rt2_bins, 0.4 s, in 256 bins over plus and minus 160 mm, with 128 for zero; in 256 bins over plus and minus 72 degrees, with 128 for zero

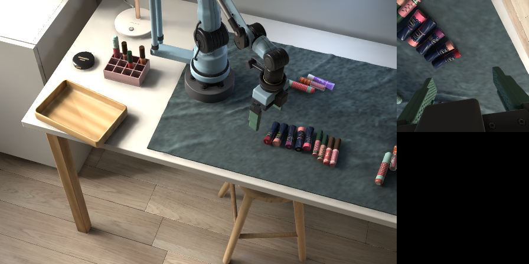R 173 215 133, 0 -1 -100, 90 -43 1, 94. Camera 1187 326 1327, -59 -18 -79, -31 95 1

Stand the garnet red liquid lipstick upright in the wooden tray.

0 106 141 95 128 128 153 0
